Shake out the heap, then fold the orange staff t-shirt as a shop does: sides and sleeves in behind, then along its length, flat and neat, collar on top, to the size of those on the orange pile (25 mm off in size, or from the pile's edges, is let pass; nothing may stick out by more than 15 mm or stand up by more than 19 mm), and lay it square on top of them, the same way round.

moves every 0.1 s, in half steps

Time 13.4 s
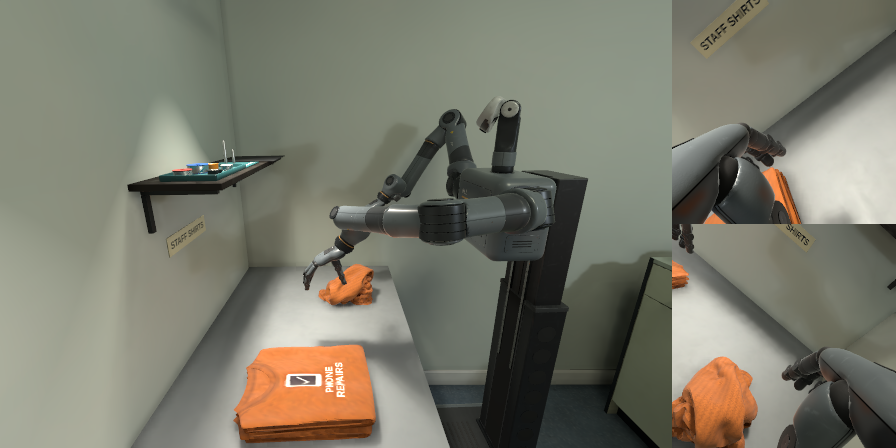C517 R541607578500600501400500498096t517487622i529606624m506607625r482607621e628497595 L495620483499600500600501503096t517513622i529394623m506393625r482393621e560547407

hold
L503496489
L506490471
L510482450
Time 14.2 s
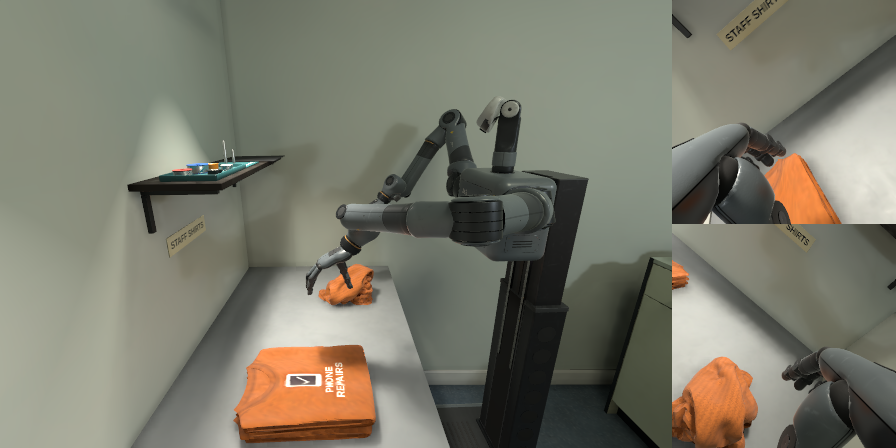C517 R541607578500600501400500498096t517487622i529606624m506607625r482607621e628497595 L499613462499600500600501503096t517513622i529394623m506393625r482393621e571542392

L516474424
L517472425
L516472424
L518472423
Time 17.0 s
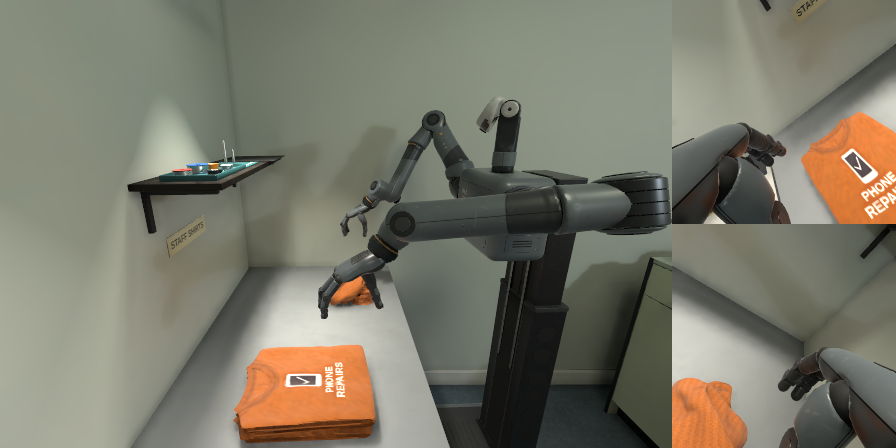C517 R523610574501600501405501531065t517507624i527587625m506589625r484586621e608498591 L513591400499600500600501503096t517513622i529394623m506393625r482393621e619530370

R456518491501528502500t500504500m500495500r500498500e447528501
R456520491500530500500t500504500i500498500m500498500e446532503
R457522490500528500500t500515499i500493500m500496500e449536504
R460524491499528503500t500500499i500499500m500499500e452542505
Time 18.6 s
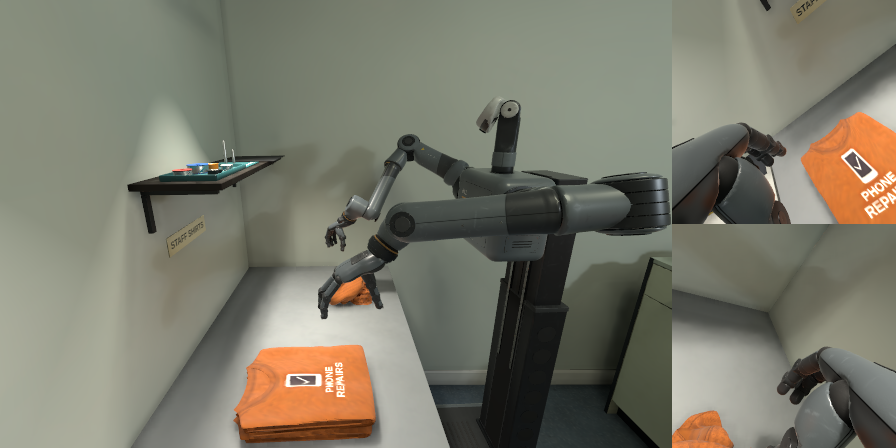C517 R504623569500600500431500572058t517509624i527583625m506584625r484585621e583521593 L513592400500600500600501503096t517513622i529394623m506393625r482393621e619530370

B500500527
R501498497500498500500 B500500546
R500498493 L503500494502500499500 B500500558
R500498493 B500500561
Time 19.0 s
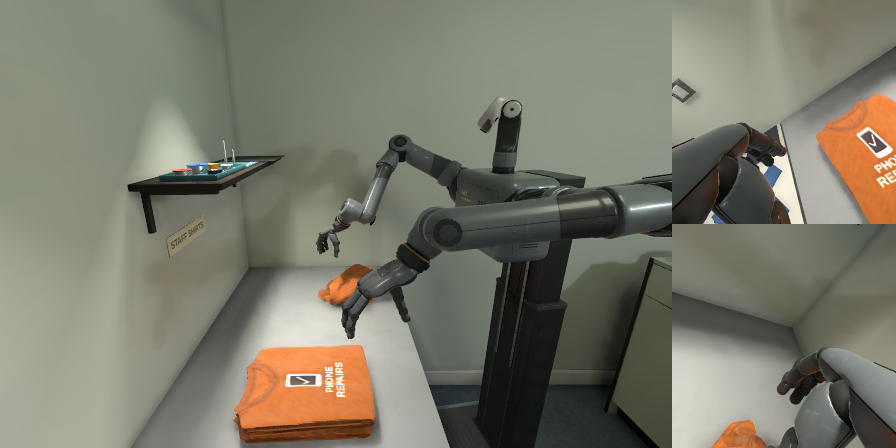C517 R495623548500600500421500561058t517509624i527583625m506584625r484585621e572521585 L527591383500600500599500517096t517513622i529394623m506393625r482393621e634530367

B500500556
B500500544
B500500525
R500500507 L497498506
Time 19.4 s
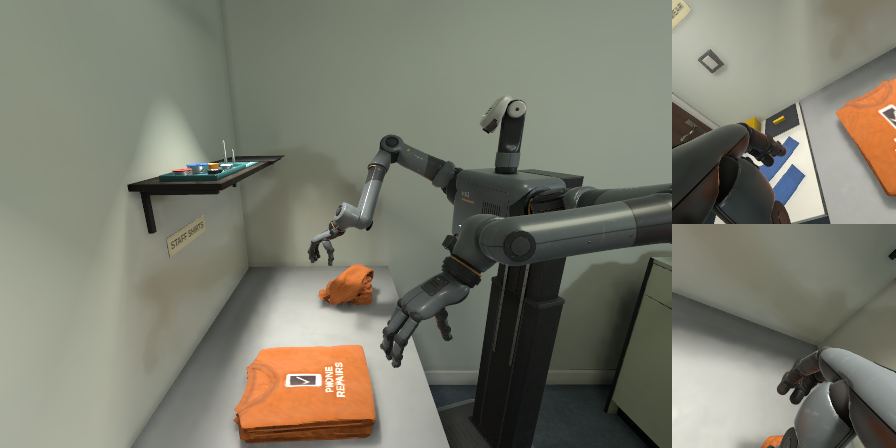C517 R490623530500600500414500552058t517509624i527583625m506584625r484585621e560521574 L542592369500600500596500528096t517513622i529394623m506393625r482393621e652530367

R500502507
hold
R500500500 L498500501
hold
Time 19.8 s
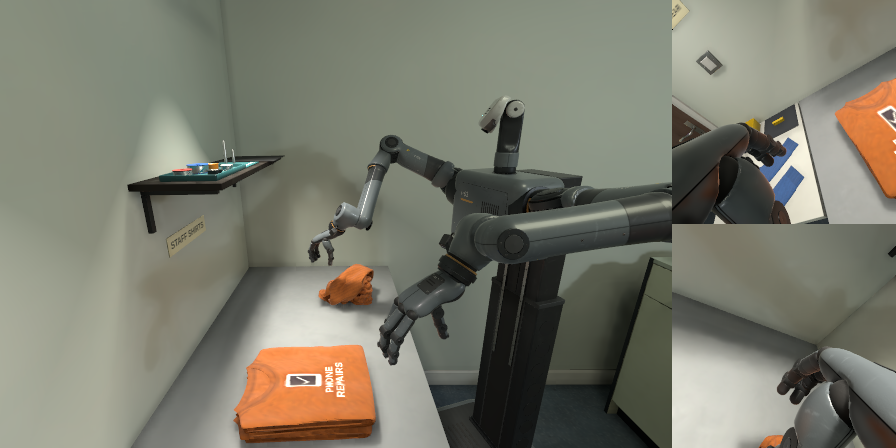C517 R490623532500600500415500552058t517509624i527583625m506584625r484585621e561521574 L540592370500600500596500527096t517513622i529394623m506393625r482393621e651530367

hold
hold
hold
hold
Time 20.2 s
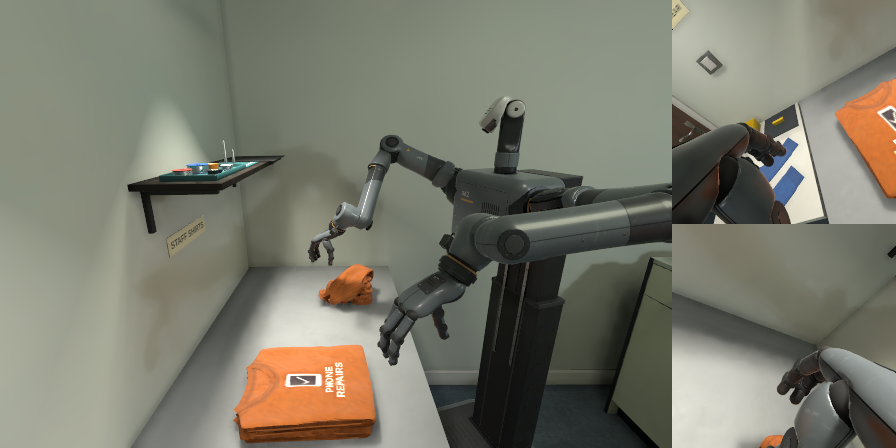C517 R490623532500600500415500552058t517509624i527583625m506584625r484585621e561521574 L540591370500600500596500527096t517513622i529394623m506393625r482393621e651530367

R500498504
R496496516501502502500
R493490536503506505500
R489484557506508506500e516492521
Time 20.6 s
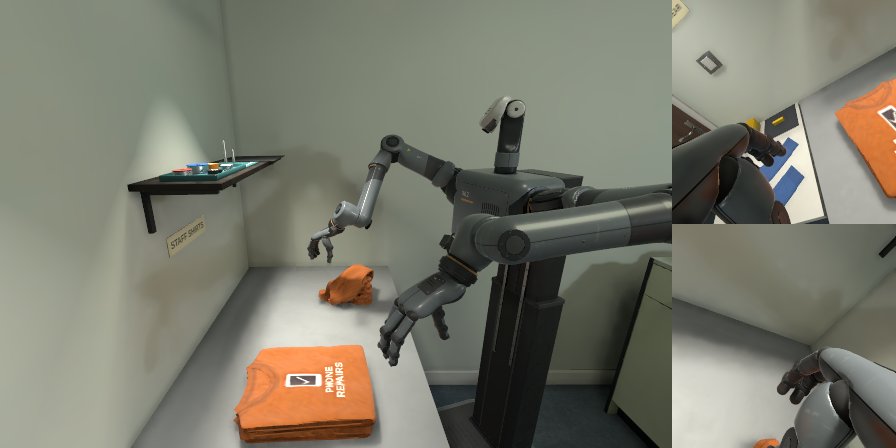C517 R488621537498600502416497555058t517509624i527583625m506584625r484585621e562521576 L540592370500600500596500528096t517513622i529394623m506393625r482393621e651530367

R488480579507510508500e522488526
R486476600508514509500e531490538
R490472614509518511500e538492545
R495470628510522513500e544496553
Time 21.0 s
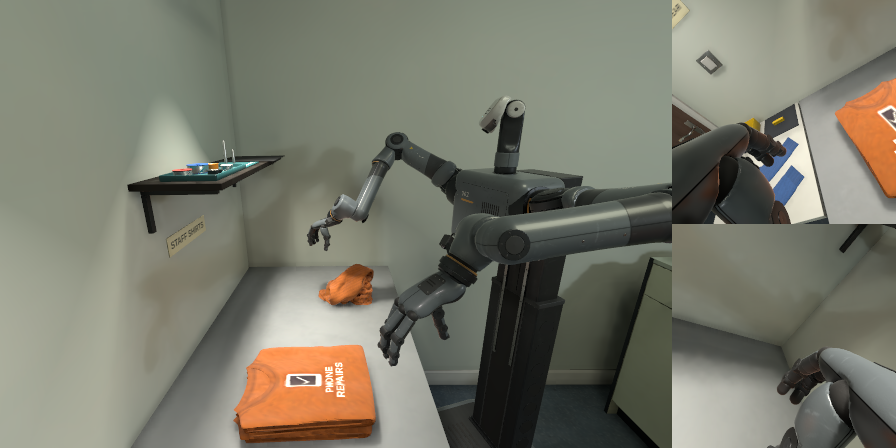C517 R486615560491599509424487564058t517509624i527583625m506584625r484585621e569519584 L540592370500600500596500528096t517513622i529394623m506393625r482393621e651530367

R503472637507524512500e551502556
R515480642504528511500e556512560
R527494635503528510500e557526562
R539516623501528506500e556538560
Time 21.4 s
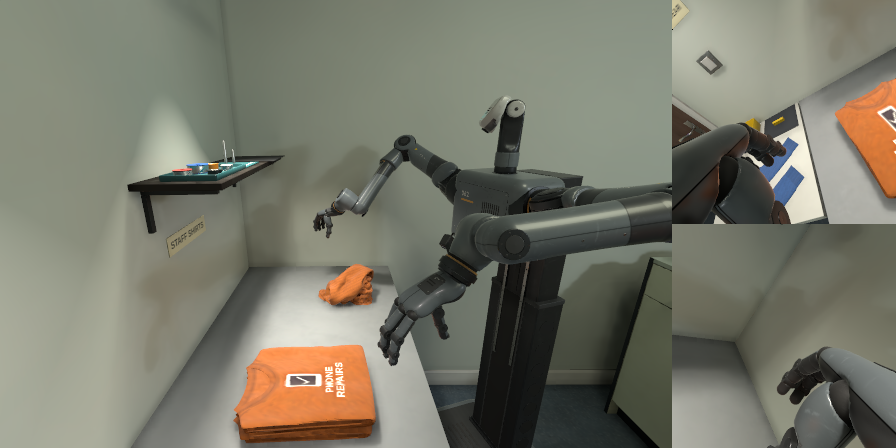C517 R490612591485598514439480577058t517509624i527583625m506584625r484585621e581522598 L540592370500600500596500528096t517513622i529394623m506393625r482393621e651530367

R547540602498526504500e550552554
R555562575494524501500e546566552
R553578543490520499500e537580543
R540580516489518497500e523586533
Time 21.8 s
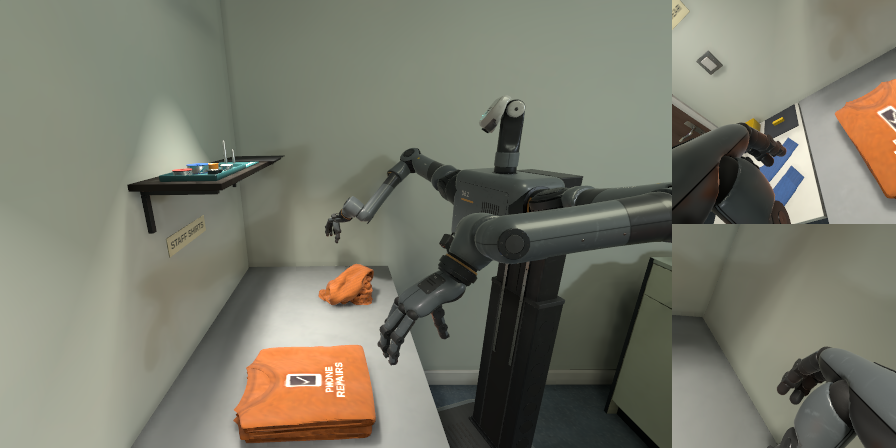C517 R501626605487599510454485587058t517509624i527583625m506584625r484585621e591536609 L540591370500600500596500528096t517513622i529394623m506393625r482393621e651530367

R519570496489518497500e507590519
R501556486489520497500e496590509
R488544472492518498500e483582498 Le502504499
R482538457493514495500e471572489
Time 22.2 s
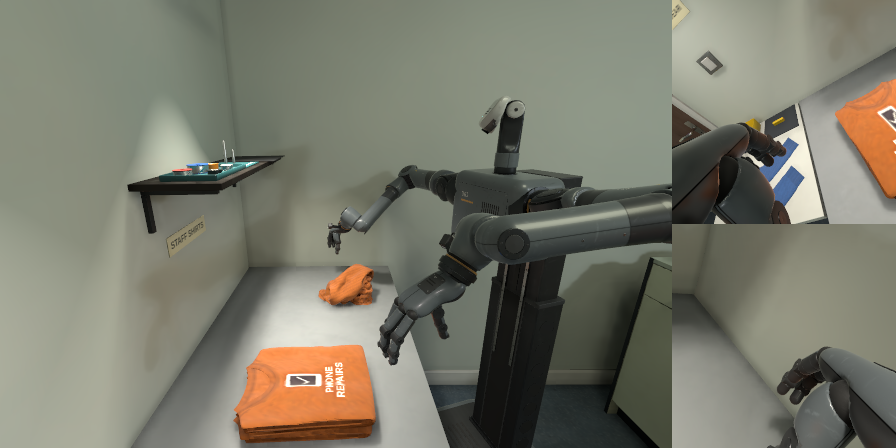C517 R501638600490599504466493594058t517509624i527583625m506584625r484585621e591555612 L540591370500600500596500528096t517513622i529394623m506393625r482393621e651531367

R477534444493510495500e464568482
R476532435494508494500e460566475
R477526428496504493500e455552470
R477520423496500493500e453544467
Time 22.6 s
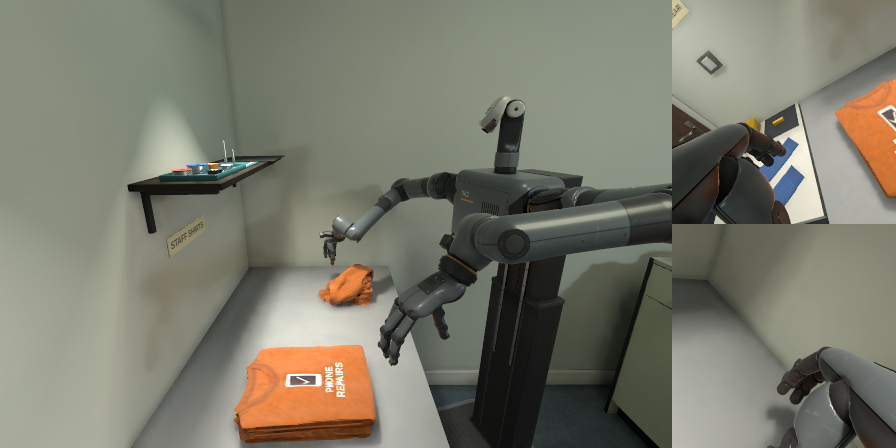C517 R496645585496600500470498595058t517509624i527583625m506584625r484585621e582569606 L540592370500600500596500528096t517513622i529394623m506393625r482393621e651530367

R478512425497498495500e458536467
R482508432500496496500e460528467
R484504440500496496500e465518472 L500500500
R488500451501496497500e473514477
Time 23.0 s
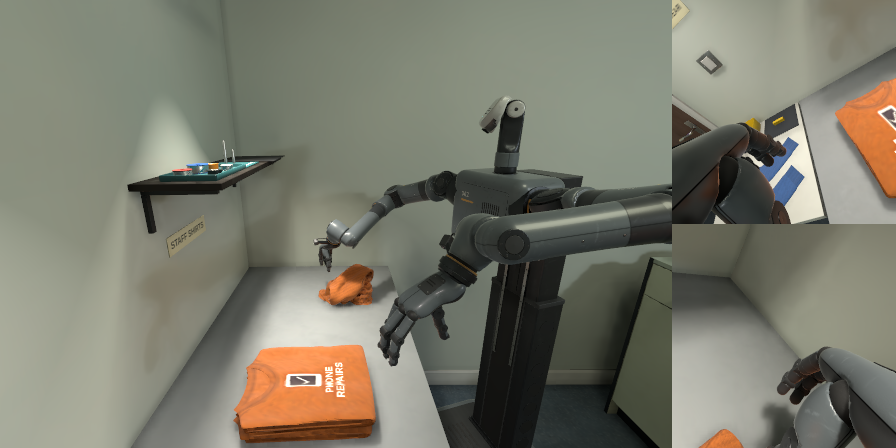C517 R492647571499600500468500595058t517509624i527583625m506584625r484585621e573575599 L540592370500600500596500528096t517513622i529394623m506393625r482393621e651531367

R490498462e480512482
R494500473499498498500e488510486
R497500488e494502494
R499500494
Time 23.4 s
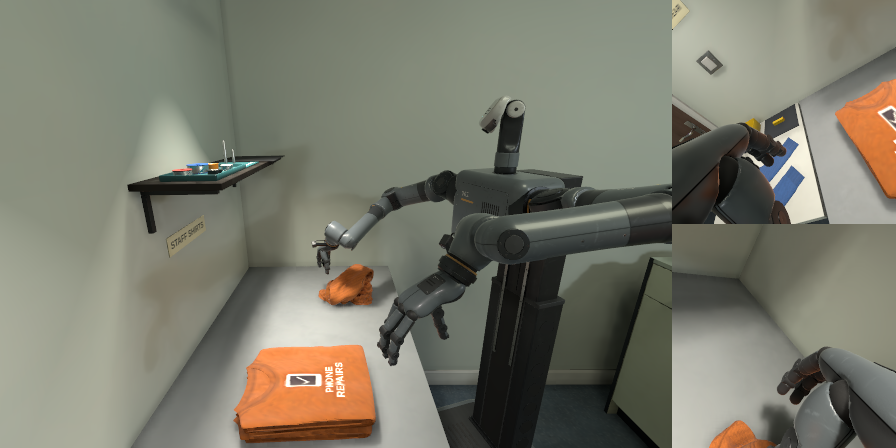C517 R491647566500600500467500594058t517509624i527583625m506584625r484585621e570577596 L540592370500600500596500528096t517513622i529394623m506393625r482393621e651531367

hold
hold
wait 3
R501500502
hold
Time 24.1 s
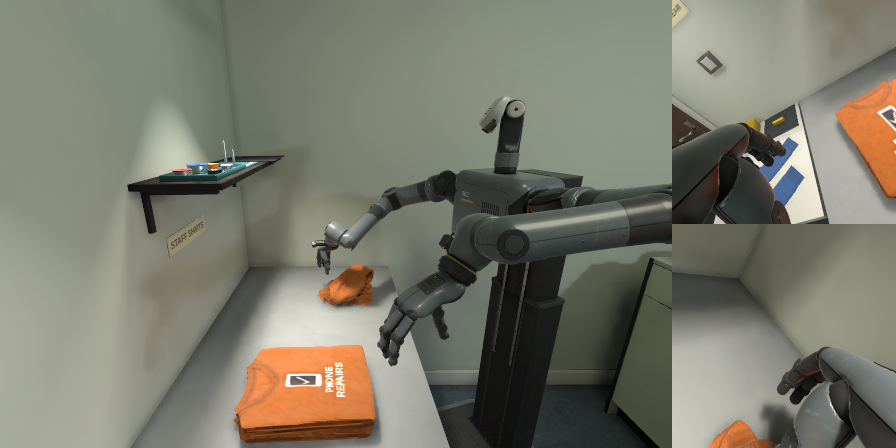C517 R491647566500600500467500594058t517509624i527583625m506584625r484585621e569577596 L540592370500600500596500528096t517513622i529394623m506393625r482393621e651531367

hold
R500510500
R500522500
R500534500
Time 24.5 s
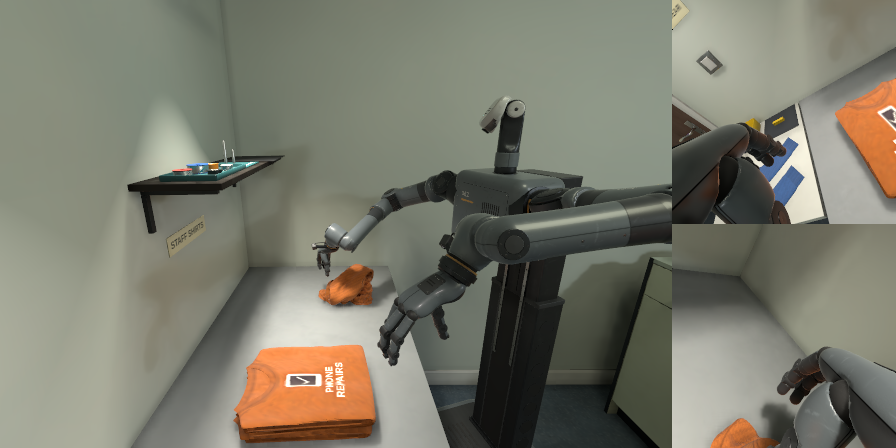C517 R491650566500600500467500594058t517509624i527583625m506584625r484585621e569578596 L540592370500600500596500528096t517513622i529394623m506393625r482393621e651531367

R500540500
R502546499
R502546499
R502546499
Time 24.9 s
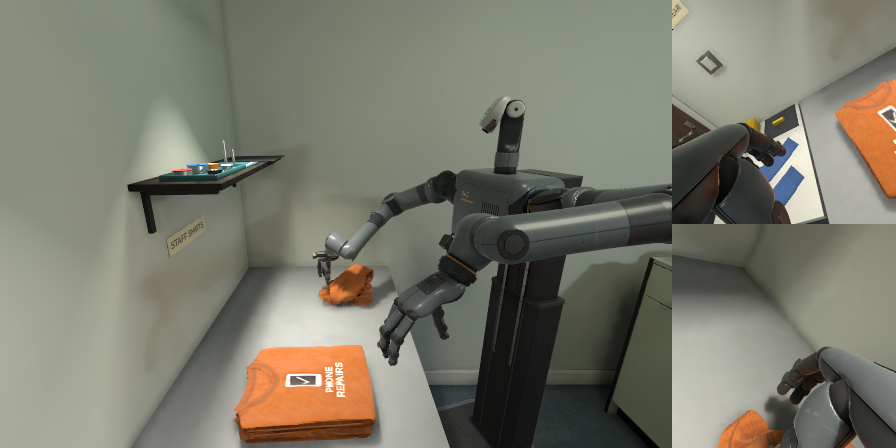C517 R491660566500600500467500594058t517509624i527583625m506584625r484585621e569583593 L540592370500600500596500528096t517513622i529394623m506393625r482393621e651531367

R501546502501498502500
R501540502
R500536500
R502528499e498508492
